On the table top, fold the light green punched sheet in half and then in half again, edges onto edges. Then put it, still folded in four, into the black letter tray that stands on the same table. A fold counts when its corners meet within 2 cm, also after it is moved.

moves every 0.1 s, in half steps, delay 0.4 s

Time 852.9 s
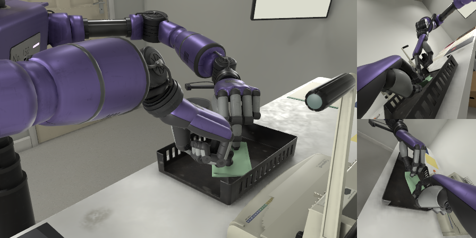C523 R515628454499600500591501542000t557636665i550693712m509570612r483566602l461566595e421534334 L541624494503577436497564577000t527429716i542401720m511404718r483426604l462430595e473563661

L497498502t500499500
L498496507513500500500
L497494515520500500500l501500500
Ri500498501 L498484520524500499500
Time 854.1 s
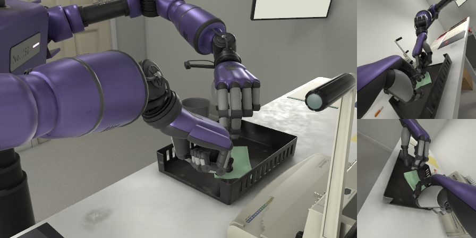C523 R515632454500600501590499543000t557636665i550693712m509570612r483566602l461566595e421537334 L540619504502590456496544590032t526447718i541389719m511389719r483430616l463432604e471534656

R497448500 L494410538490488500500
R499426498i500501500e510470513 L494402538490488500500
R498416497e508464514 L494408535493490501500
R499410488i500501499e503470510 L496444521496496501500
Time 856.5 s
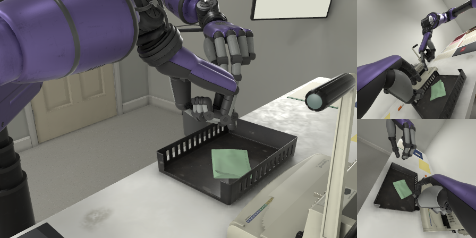C523 R515596447500600501590500543000t557636665i550692712m509570612r483566602l461566595e411528331 L540586519511585448482553583032t526447718i541389719m511389719r483430616l463432604e456516678

hold
hold
hold
hold
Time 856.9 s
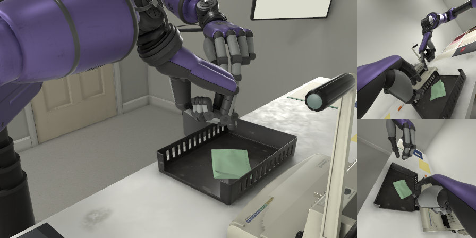C523 R515596447500600501590500543000t557636665i550692712m509570612r483566602l461566595e411528331 L540586519511585448482553583032t526447718i541389719m511389719r483430616l463432604e456516678

done
